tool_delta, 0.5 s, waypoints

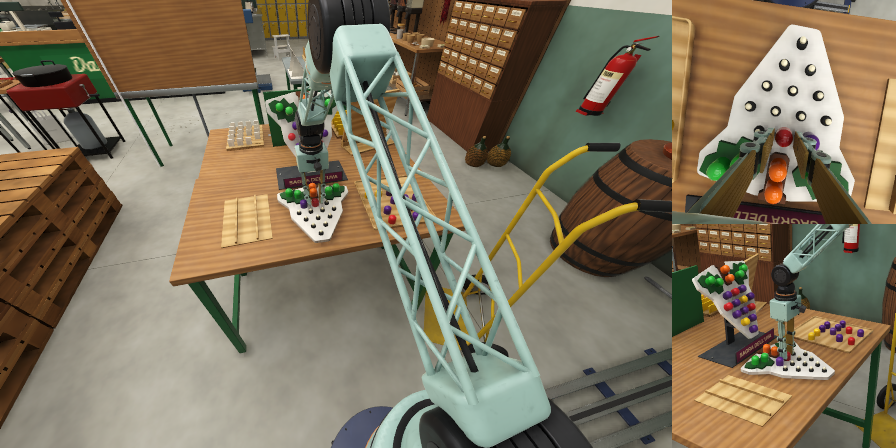R -94 712 892, 0 100 0, -97 0 -23, 39. Camera 1591, 0 70 71, 100 0 0

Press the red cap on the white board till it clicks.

R500500483500500500500
